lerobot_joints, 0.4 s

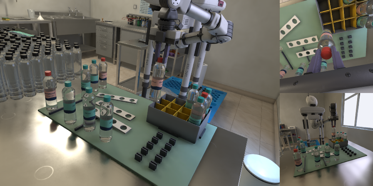R joints -84 108 68 108 -114 -104 -31, 621 187 320, 0 0 -100, -1 100 0, 25. Torso joints 617. Base. Camera 1297 517 513, -77 -47 -43, -56 82 11
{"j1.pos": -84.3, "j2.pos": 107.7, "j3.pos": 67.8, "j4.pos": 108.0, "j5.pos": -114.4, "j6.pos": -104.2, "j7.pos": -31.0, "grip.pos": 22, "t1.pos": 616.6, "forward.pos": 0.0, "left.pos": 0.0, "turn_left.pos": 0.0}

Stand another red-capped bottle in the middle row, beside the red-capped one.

{"j1.pos": -96.4, "j2.pos": 107.2, "j3.pos": 68.9, "j4.pos": 107.2, "j5.pos": -113.3, "j6.pos": -103.9, "j7.pos": -17.7, "grip.pos": 0, "t1.pos": 616.9, "forward.pos": 0.0, "left.pos": 0.1, "turn_left.pos": 0.0}
